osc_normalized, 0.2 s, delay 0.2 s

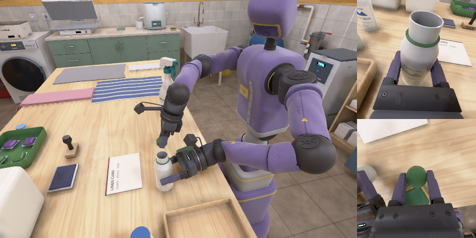R 457 108 83, 31 -5 -95, -13 -99 1, 34. L 478 234 72, 98 8 -18, 8 -100 0, 46. Camera 508 583 493, -18 -80 -57, -97 23 -1

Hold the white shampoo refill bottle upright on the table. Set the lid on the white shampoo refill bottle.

[-0.044, -0.066, 0.226, 0.017, 0.054, -0.014, 1.00, -0.058, -0.201, 0.057, 0.002, 0.008, -0.239, -0.07]
